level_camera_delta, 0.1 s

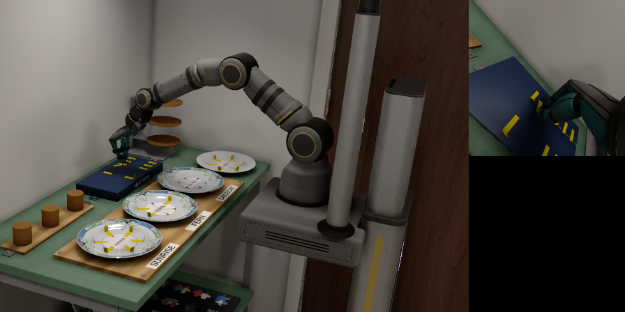R -291 667 1744, 13 99 -4, -94 13 32, 0, tips 12 33 105, 14 42 105, 6 37 59. Base. Camera 731, 3 34 94, 100 -8 0

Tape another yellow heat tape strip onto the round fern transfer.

R555497440500488499500t500507498i500498499m500500500 B500500500
